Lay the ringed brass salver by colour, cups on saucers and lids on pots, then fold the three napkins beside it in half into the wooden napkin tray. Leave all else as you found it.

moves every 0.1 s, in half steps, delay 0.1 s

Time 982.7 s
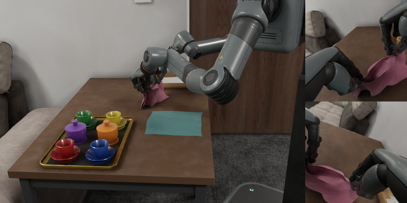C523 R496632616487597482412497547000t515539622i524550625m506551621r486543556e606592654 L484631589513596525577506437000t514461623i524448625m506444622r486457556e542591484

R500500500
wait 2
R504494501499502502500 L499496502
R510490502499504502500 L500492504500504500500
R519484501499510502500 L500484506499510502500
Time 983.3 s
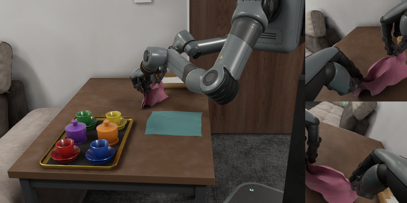C523 R497631616486597481412496548000t515539622i524550625m506551621r486543556e607592655 L483631589513596524577505437000t514461623i524448625m506444622r486457556e541591484

R523478500499516502500 L502476507499514502500
R526474499499518502500 L501474509500516500500
R526476499499518502500 L502478511500518500500
R526480499499518502500 L503482514500518500500
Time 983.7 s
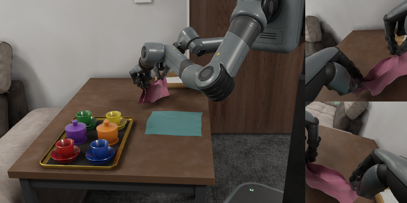C523 R501627616483597482418495556000t515539622i524550625m506551621r486543556e609594654 L484626591515596523571506430000t514461623i524448625m506444622r486457556e538588483

R528484500500518500500 L505486515500516500500
R530490501502518501500 L507490515499516502500
R530494501501518503500 L510494519499516502500
R530496501499518502500 L511496521500516500500
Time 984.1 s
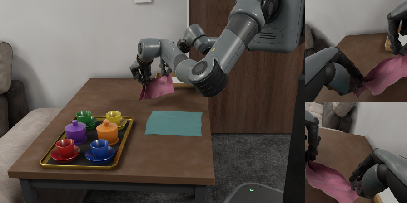C523 R508623617478597486427494569000t515539622i524550625m506551621r486543556e613597652 L485623594517596520560506420000t515461623i524448625m506444622r486457556e532584485

R530496501500518500500 L511498521500518500500
R529498498502520501500e508508490 L511498521502520501500
R529498498502524501500e504508489 L513496522502522501500
R529498498500526500500 L513498522502522501500
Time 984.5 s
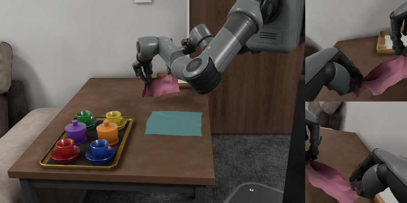C523 R514622617475596490439493579000t515539622i524550625m506551621r486543556e616599650 L488623599519596518548507412000t515461623i524448625m506444622r486457556e528583488

R528500500500524500500 L513498522502522501500
R527498497502524501500 L515496523502522501500
R527498497502524501500 L515496523500522500500
R526500499503524499500 L516498525500524500500
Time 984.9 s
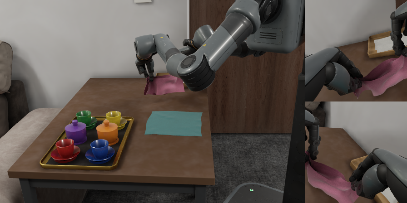C523 R520622617473596494453492588000t515539622i524550625m506551621r486543556e617602646 L490622603521596516534508406000t515461623i524448625m506444622r486457556e525582491

R525500501501524498500 L517500528502524501500
R526502504500524500500 L518500530502522501500
R526502504502524501500 L520502533503522499500
R526504505503524499500 L521504534501524498500
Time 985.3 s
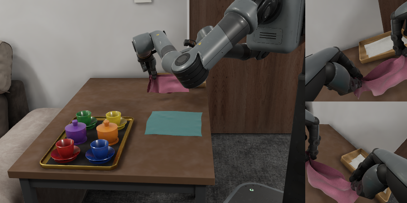C523 R525622617472596500470491595000t515539621i524550625m506551621r486543556e618604642 L494622609524596513517509402000t515461623i524448625m506444622r486457556e521582497

R525506507503524499500 L521504536500524500500
R524506509500524500500 L521504536502524501500
R522508508500522500500e520520454 L523504534502522501500
R519506507503518499500e521522444 L518504526502516501500
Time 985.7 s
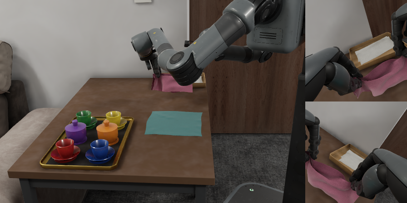C523 R531623619473596506488490599000t515539621i524550625m506551621r486543556e619606637 L499623617526596509498510400000t515461623i524448625m506444622r486457556e518583506

R514504503503512499500e514514458 L511502517500512500500
R506500500500506500500e507506481 L505500508
R502500501e502502494
hold
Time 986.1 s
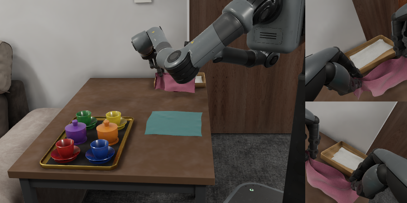C523 R534623620474596509497490599000t515539621i524550625m506551621r486543556e623610629 L502624621527596507489510401000t515461623i524448625m506444622r486457556e516583511

R500500500
hold
hold
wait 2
R502502505 L502502507500502500500
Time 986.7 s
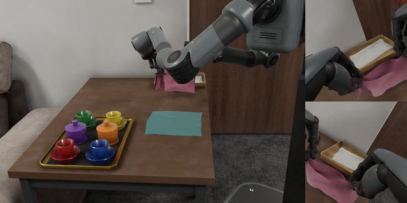C523 R534623620474596509497490599000t515539621i524550625m506551621r486543556e623610629 L502624621527596507489510401000t515461623i524448625m506444622r486457556e516583511

R504504512500502500500 L505504515
R509508522500504500500 L509508527500504500500
R511510532500504500500 L510512536500504500500
R513512535502506501500 L510512540500506500500
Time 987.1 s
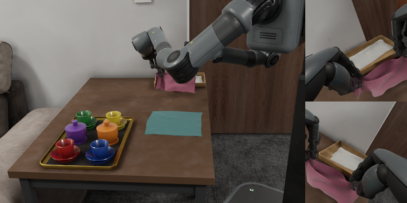C523 R535624622474596510499490599000t515539621i524550625m506551621r486543556e624610629 L502625624527596507488510401000t515461623i524448625m506444622r486457556e516584514

R513514533 L510512540
R511512534500504500500 L510512540500504500500
R510510536500504500500 L510510540500504500500
R509508538500504500500e519502505 L508508541
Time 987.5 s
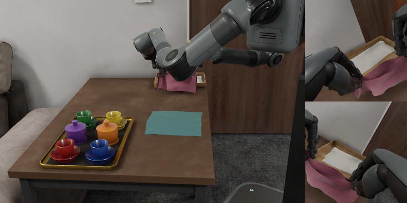C523 R537627630474596511502489599000t515539621i524550625m506551621r486543556e629610632 L505627633527596505484510402000t515461623i524448625m506444622r486457556e516585523

R510508540e523504496 L508506541
R509504540e522502500 L508504541
R509504540 L506502541
R506504541 L506504541499502502500
